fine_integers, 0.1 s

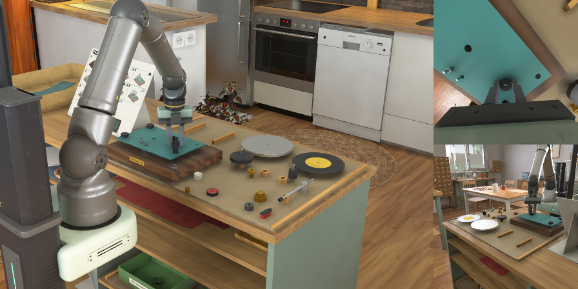R 516 162 87, 0 0 -100, 77 -64 0, 26. Base. Camera -681 -1052 784, 70 60 -38, 66 -75 1
51551,16195,8738,-28419,-13311,-53,2583,0,0,0

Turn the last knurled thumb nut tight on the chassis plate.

51530,16063,8742,-30774,-6191,-58,1639,2,18,-1
